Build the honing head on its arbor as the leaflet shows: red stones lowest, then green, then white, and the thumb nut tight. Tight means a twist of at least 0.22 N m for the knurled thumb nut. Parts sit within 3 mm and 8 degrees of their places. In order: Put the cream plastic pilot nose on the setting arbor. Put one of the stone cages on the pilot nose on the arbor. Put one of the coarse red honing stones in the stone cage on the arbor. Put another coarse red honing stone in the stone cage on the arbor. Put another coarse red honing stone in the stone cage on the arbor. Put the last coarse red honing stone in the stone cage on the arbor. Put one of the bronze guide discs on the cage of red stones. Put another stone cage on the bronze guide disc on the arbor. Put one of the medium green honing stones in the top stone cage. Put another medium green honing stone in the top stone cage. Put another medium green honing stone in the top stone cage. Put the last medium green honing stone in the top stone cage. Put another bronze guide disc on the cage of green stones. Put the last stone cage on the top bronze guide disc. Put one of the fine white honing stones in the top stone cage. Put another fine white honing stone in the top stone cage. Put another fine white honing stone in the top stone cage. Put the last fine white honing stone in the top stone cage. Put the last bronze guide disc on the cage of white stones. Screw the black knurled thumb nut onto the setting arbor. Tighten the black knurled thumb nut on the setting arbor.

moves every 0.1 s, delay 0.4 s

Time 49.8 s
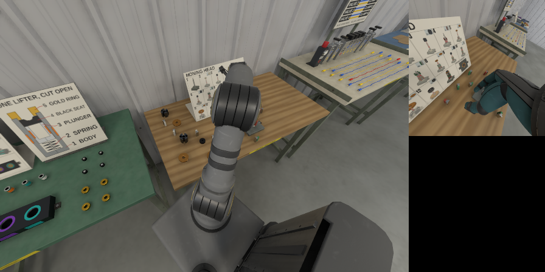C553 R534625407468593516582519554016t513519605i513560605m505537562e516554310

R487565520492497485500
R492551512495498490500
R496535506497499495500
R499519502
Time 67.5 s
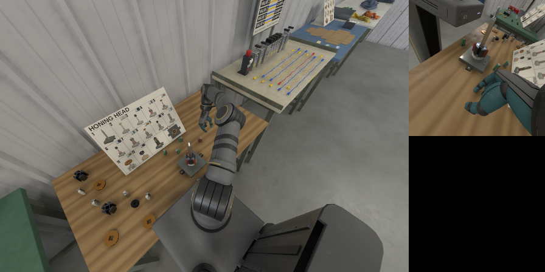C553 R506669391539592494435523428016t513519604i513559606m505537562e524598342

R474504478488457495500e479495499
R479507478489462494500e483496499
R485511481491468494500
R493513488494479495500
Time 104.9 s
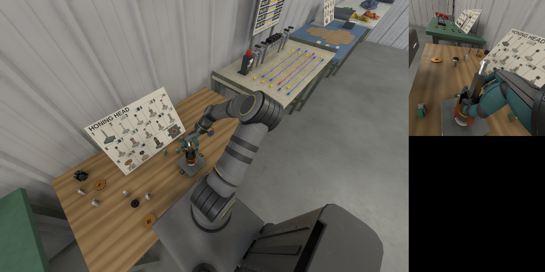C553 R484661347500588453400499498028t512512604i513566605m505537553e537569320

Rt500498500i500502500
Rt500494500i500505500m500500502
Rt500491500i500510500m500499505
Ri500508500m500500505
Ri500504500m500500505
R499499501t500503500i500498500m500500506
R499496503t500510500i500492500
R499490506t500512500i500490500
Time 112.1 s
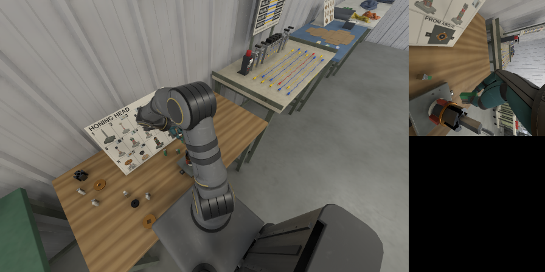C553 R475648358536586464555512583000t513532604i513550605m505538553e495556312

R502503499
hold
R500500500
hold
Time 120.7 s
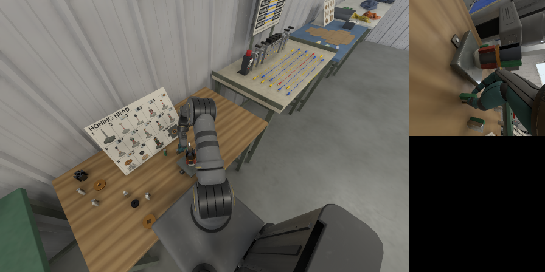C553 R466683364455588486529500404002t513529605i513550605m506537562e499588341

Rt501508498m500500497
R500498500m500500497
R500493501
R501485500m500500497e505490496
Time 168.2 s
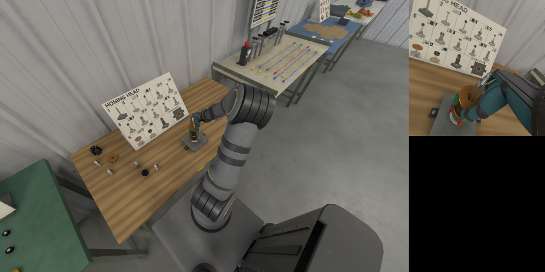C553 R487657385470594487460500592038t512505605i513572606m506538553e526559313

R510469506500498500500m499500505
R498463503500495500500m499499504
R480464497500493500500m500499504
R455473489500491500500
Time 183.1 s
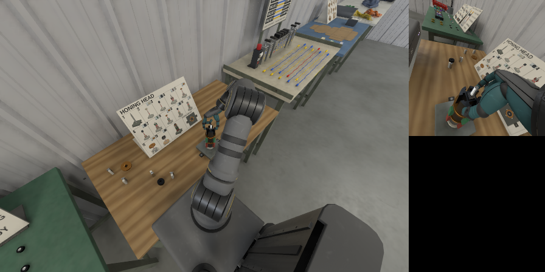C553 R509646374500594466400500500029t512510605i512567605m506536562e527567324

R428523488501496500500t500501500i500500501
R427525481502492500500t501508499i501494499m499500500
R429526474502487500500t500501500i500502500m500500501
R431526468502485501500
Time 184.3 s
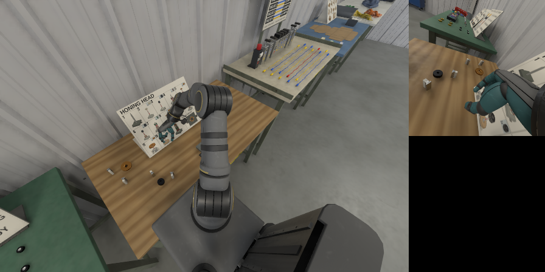C553 R452659360509595471404500471016t513519604i513560605m506536563e506569330

R483524466502485502500
R492519480
R498511492500497501500
hold
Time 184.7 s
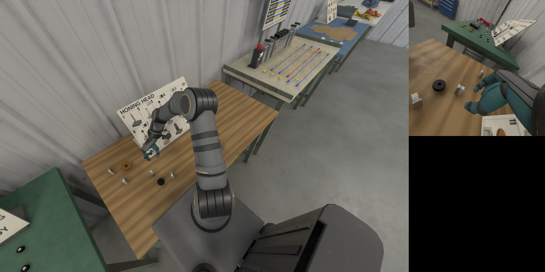C553 R437668340515596478418500443016t513519604i513560605m506536563e496572331

R500500500
R500499500
hold
hold
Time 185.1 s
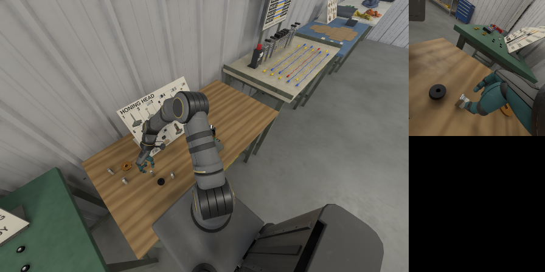C553 R433675331516597482426500433016t513519604i513560605m506536563e491576333

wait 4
R501509501500499500500t500503500i500497500
R501517501500498500500t500505500i500495500
R501521501i500495500
R500517501t500504500i500494500
R500510501t499503500i500494500
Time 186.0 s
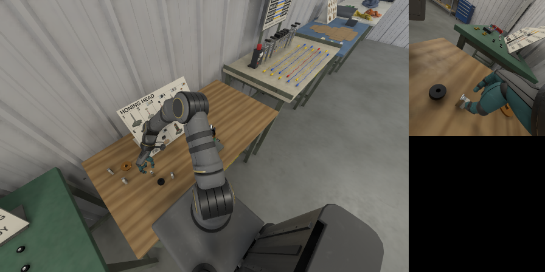C553 R432676331516597482426500433016t513519604i513560605m506536563e491576333

Rt499503500i500494500
Rt500504500i501494500
Rt500504500i501494500
R500499500500499500500t500504500i501494500
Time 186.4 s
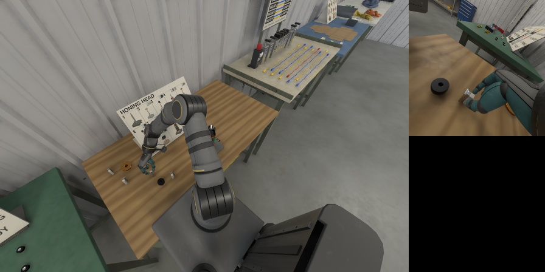C553 R433682331517597482427500432008t513524604i513554606m506536563e490580335

Rt500501500i500497499
Rt501505498i501493497m500500498
Rt501507497i502491496m500500497
Rt501509497i501494497
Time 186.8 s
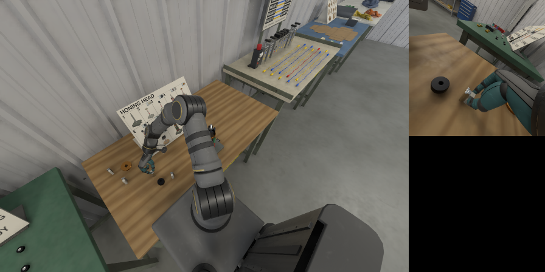C553 R433683331516597482427500432002t513528605i514548606m506536563e490581335

Rt501512498i501493498m500500497
Rm500500497
hold
R500494501t501512497m500500497
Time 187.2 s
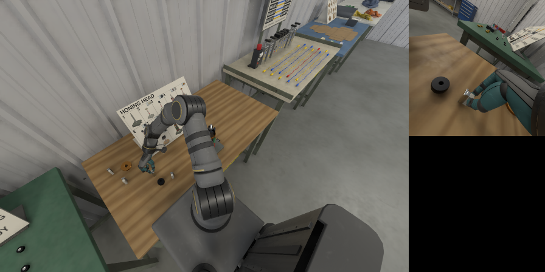C553 R433683331517597482428500431002t513526605i514544606m506536561e490581335

R500487502
R501477511
R504471521500501500500t502511497m500500498
R511468537500506499500
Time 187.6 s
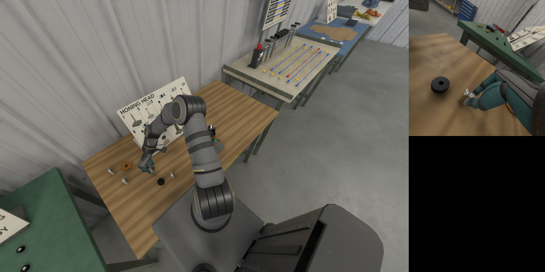C553 R433682331517597482428500431001t512527605i514545606m506536558e490581335

R520470548500512499500
R534470553501521498500
R546470551501528497500m500501499
R555469547501535496500
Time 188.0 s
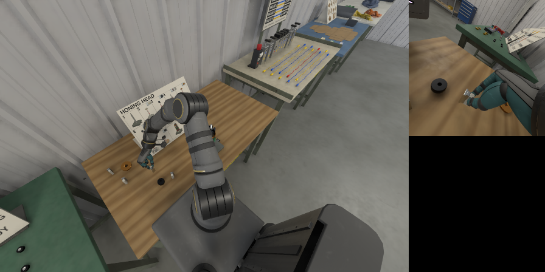C553 R433675335516597482427500431001t512528605i514545606m506536555e491578334

R559469545500538496500
R560468543500539496500
R562468542499539496500
R563468539499539496500
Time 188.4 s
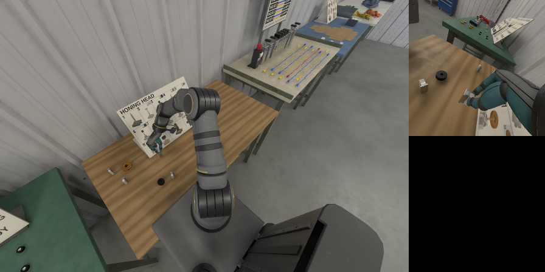C553 R445664353514597479412502452001t512528605i514545606m506537554e500572332

R565468537498539497500
R566468534498539497500
R567468532498539497500
R568469529498537497500
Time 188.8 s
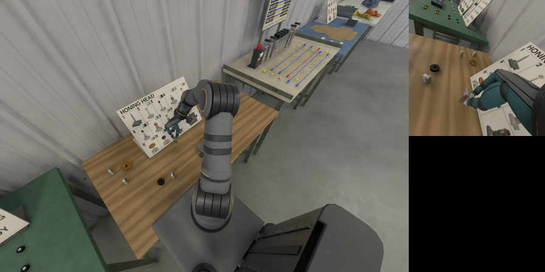C553 R466653368507596474400507497001t512528605i514545606m506537554e511564324

R567470523497534497500
R564475511498526498500
R558481500498518499500
R543492490499509499500
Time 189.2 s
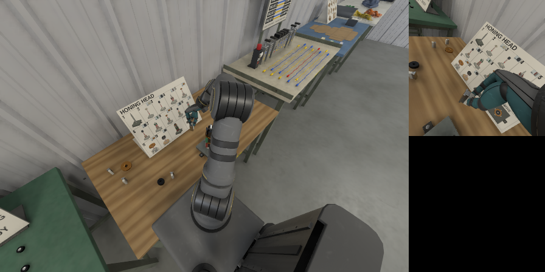C553 R488642379497596471410511543001t512528605i514545606m506537554e516558317

R527502487
R511509488
R502510493
R498507497
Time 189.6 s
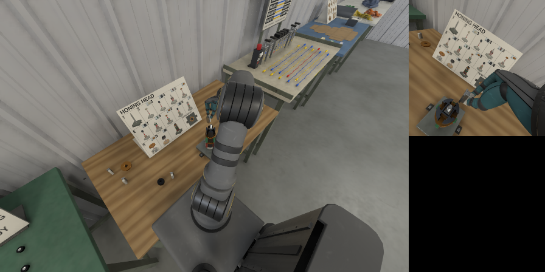C553 R510634383490595470428513568001t512528605i514545606m506537554e520556312

R498503499
hold
hold
Rt503511496
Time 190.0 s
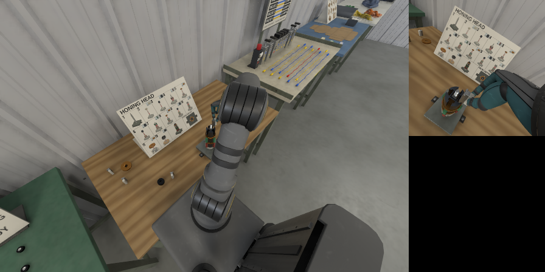C553 R515636379490595470429514569001t512528605i514545606m506537554e521555310

hold
hold
hold
hold
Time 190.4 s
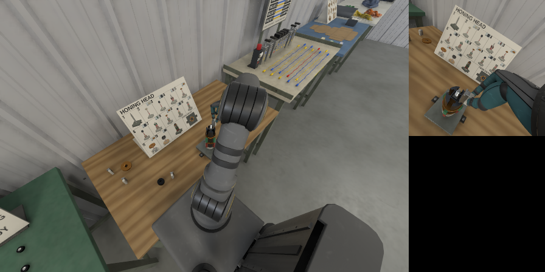C553 R514637379490595470429514569001t512528605i514545606m506537554e521555310

R499501502498501499500
R498503503496502499500
R497504503
R497504502
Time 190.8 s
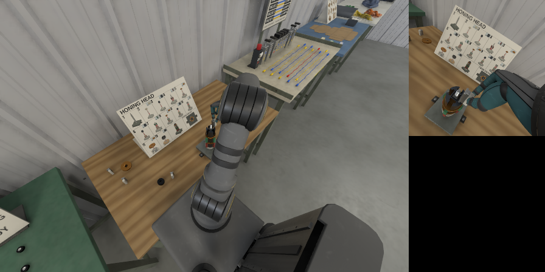C553 R514637379490595470429514569001t514528605i514545606m506537554e521555310

R497502502500501500500
R497501502
R499501501503500502500
R501501499505500505500
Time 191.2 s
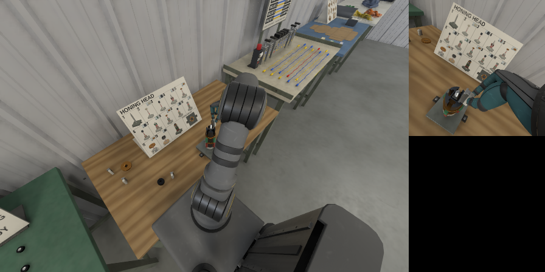C553 R514638379490594467430517569001t514528605i514545606m506537554e521556311

R504502496507500507500
R505503495507500508500
R504503496505500506500
hold
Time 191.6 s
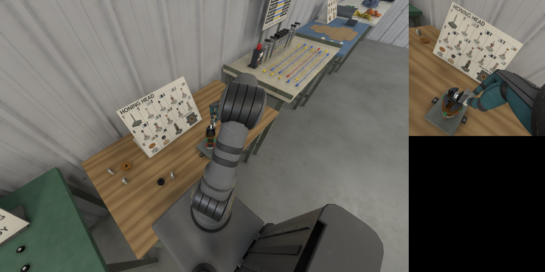C553 R513638380489594468430515570001t514528605i514545606m506537554e521556311

R500500500501500501500
R499500500
hold
R499501500t500511497
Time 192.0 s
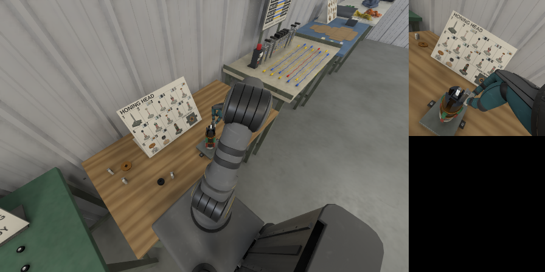C553 R515639379481595475429504571001t514528605i514546606m506537554e523555310

R500506500501500501500
R500512500502499501500
R501517500503499502500
R500519500503498502500
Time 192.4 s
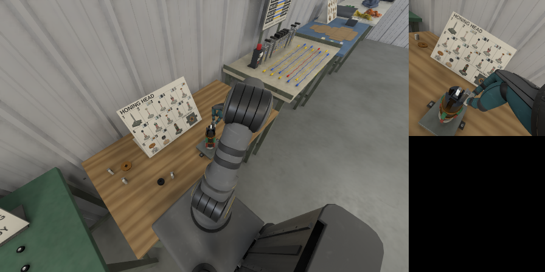C553 R515639379481595476429503571001t514528605i514546606m506537554e523555309

R500517500
R500512500
R500507500
hold
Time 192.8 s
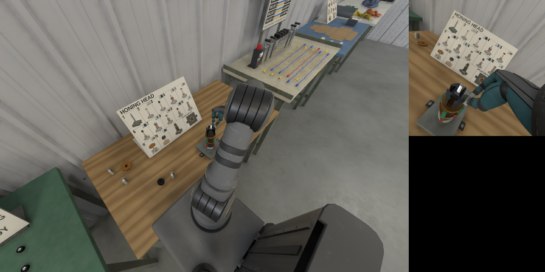C553 R515644379479595478429501570001t513528605i514546606m506537554e524556310

hold
hold
Rt501508498i501494498
R500501501t500503499i500498499
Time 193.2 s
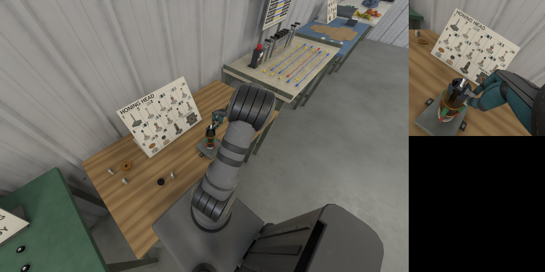C553 R515648379479595479428499569001t513528605i514546606m506537554e526558312

Rt500499500i500501500
R499500501t500499500
R499499500t500499500i500503501
R500498500t500499500i500504501
R502494502t500495500i499509500m500500501
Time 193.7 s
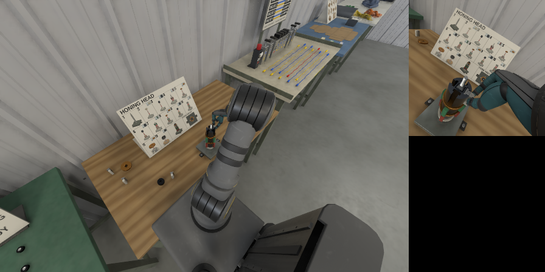C553 R515648379479595479428499569002t513527605i514545606m506537554e526558313

R502489505t500490499i499514498m500499505
R499483511t500492499i499512498m500499506
R491481517t500496499m500500504
R473486520501498500500t500501500i500503500m500500504
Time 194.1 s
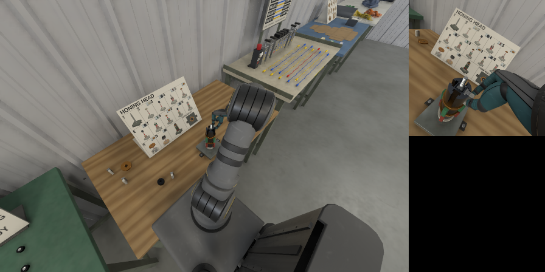C553 R515648379479595479428499569005t513525605i514548607m506537554e526558313

R453496519502495499500m500500503
R436506509503488497500
R426512497505481496500
R421515485507475495500
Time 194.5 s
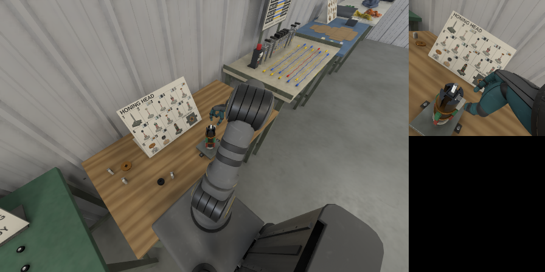C553 R514642383479595479428499569019t513517604i513560605m506536559e525558313

R419516478509471496500
R419517475510470496500m500500501
R420517474510469496500
R421517474510470497500
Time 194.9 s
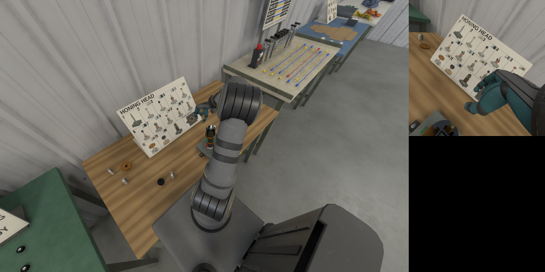C553 R493644385485597480418499557017t513519605i513560605m506536562e520558315

R421517474510469498500
R422517472510470500500
R423517470511469501500
R424517467511470502500
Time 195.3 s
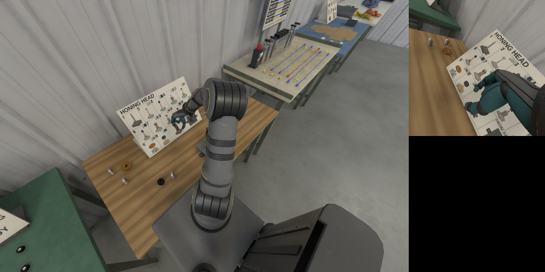C553 R465650377497599488403499524017t513519605i513560605m506536562e513559318

R425516466511469502500
R425516466510470503500
R426517465510470504500
R427517465509470506500
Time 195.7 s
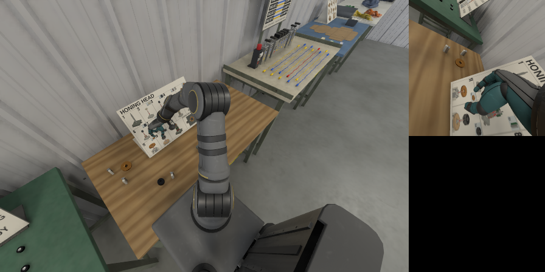C553 R438657367500600500401500487017t513519605i513560605m506536562e504563324

R428517464509471506500
R433517460507474506500
R440516454506479505500
R452517452503487504500
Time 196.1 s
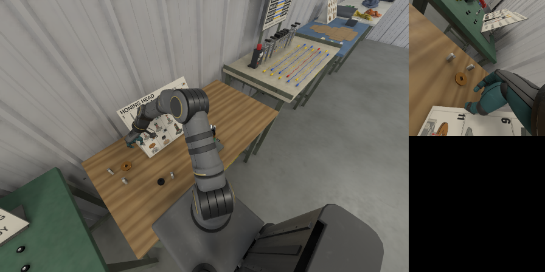C553 R412663356494599511412500452017t513519605i513560605m506536562e491570328

R464518456502493502500
R478519469
R488517483
R495510494
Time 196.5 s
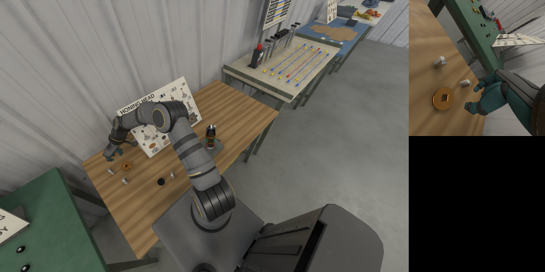C553 R389669341484597516431500428017t513519605i513560605m506536562e476582329

hold
hold
hold
hold
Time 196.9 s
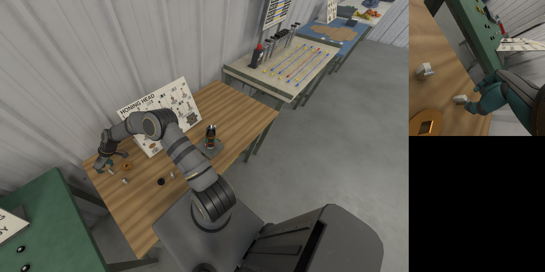C553 R381675331483597516433500425017t513519605i513560605m506536562e468587326

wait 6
R501499501
hold
hold
hold
R500509501500499501500t500503500i500498500
R500517501t500505500i500496500
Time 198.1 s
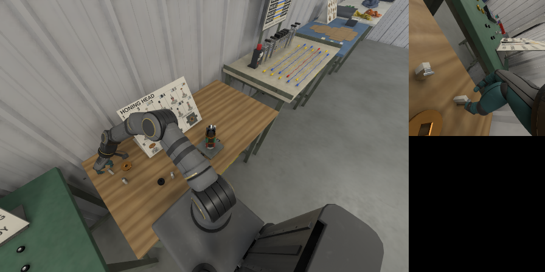C553 R381675331482597516433500425017t513519605i513560605m506536562e468588326

R500521501500498500500
R500517501500499500500t500505500i500496500
Rt500504500i500496500
Rt500504500i500496500
R500500501t500504500i500496500
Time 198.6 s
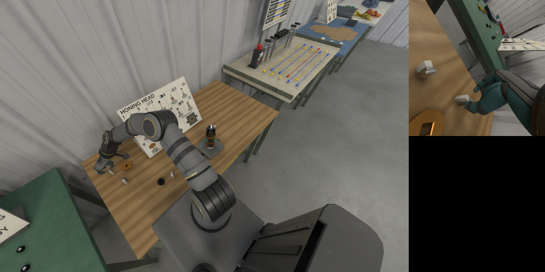C553 R381678331482597516434500425014t513521605i513559605m506536562e468590327

Rt499504500i500496500
Rt499504500i500496500
Rt499505500i500495500
Rt500505500i501495500
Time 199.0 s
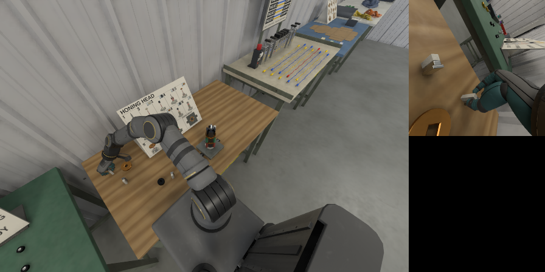C553 R381682331482597516435500424007t513526605i513554605m506536562e467593328

Rt500503499i500497499
Rt501507497i501494497m500500498
Rt501508497i501493497m500500497
Rt501509497i501492497
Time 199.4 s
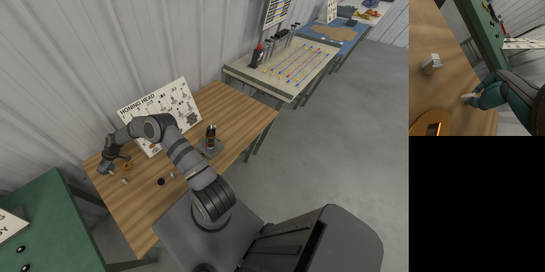C553 R380683331482597516435500424001t512530605i513550606m506536562e467593328

R501498500m500500497
R501493500m500500497
R502484501500501500500
R508471504502506498500
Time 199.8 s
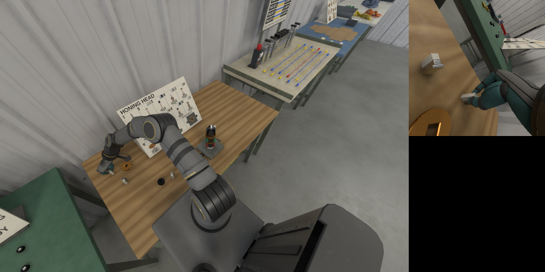C553 R380683331482597516435500424000t513531604i513549605m506536561e467593328

R516459507503514497500m500500497
R529449514506525494500
R540446519507534491500
R548448524507541488500
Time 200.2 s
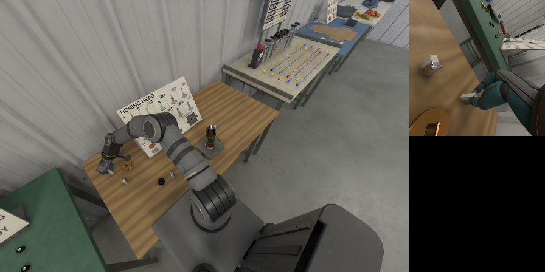C553 R381681331482597516434500424000t513531604i513549605m506536558e467591328

R552453526506544487500i501492498m500501499
R553465528505547487500
R555477529503548488500
R555489531501548489500
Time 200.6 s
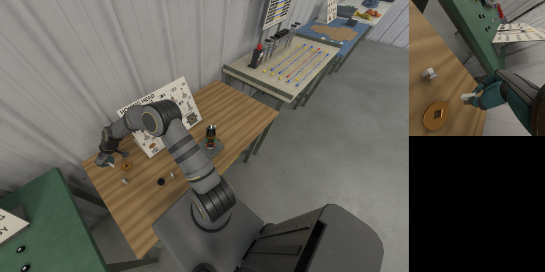C553 R389665335492597525418508443000t513531604i513549605m506537555e474573320

R557495532500548491500
R558498532500548494500
R559499532501548498500
R560499532503547501500
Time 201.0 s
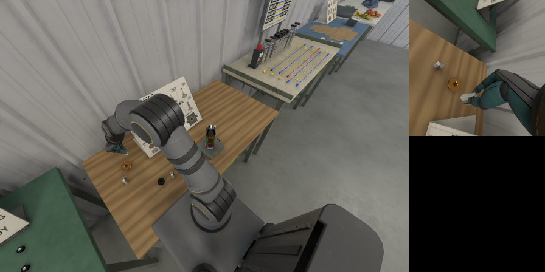C553 R408652345521594527403524493000t513531604i513549605m506537554e478558302

R561499532505547503500
R561497532507546504500e497498488
R561496531509546504500
R559494530510544503500
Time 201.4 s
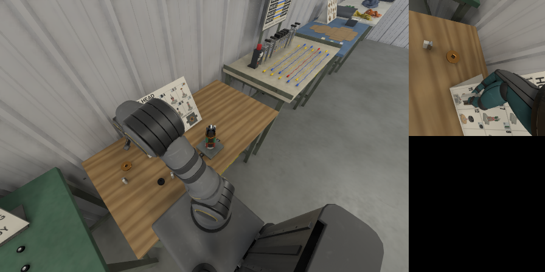C553 R428651354538592508417530546000t513531604i513549606m506538554e479555295

R555494528510541502500
R544494523509532501500
R531496516507523500500
R517497509505513499500
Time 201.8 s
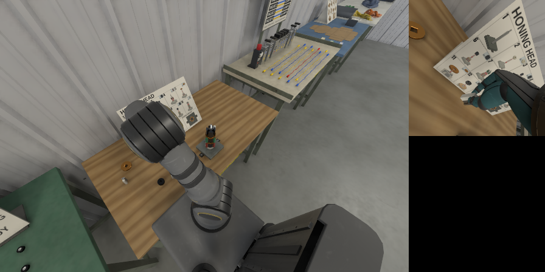C553 R449651365533594494453523585000t513531604i513549606m506538554e479554291

hold
hold
hold
R500500501
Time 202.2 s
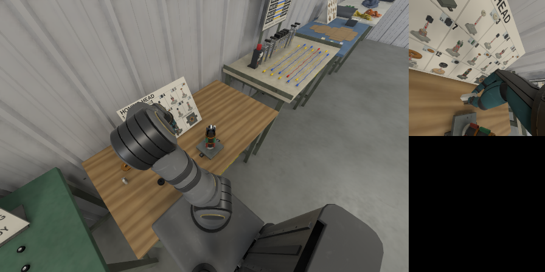C553 R465649372527596490492512599000t513531604i513549606m506538554e475556289

B499500500
B491500500
B477500500
B467500500
B468500500
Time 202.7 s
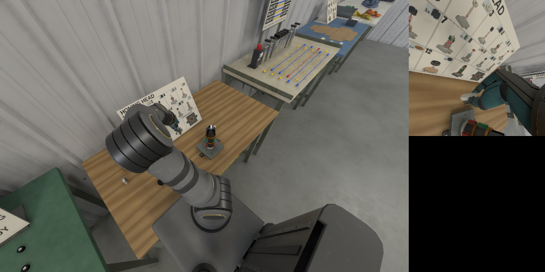C553 R467649373528596491497510599000t513531604i513549606m506538554e474556289

B480500500
hold
hold
hold
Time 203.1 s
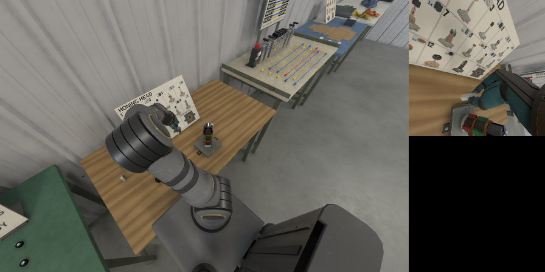C553 R467649373528596491497510599000t513531604i513549606m506538554e474556288

hold
hold
hold
R507495505500506500500
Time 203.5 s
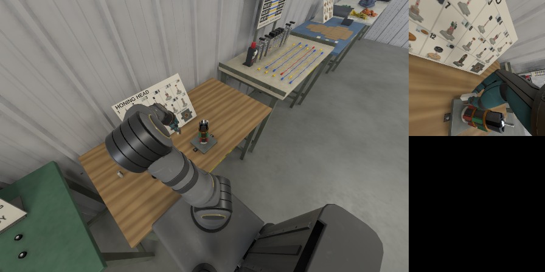C553 R467649373528596491497510599000t513531604i513549606m506538554e474557289

R517489511499514500500
R532479521499527500500
R545472529498538500500
R553467533498545500500
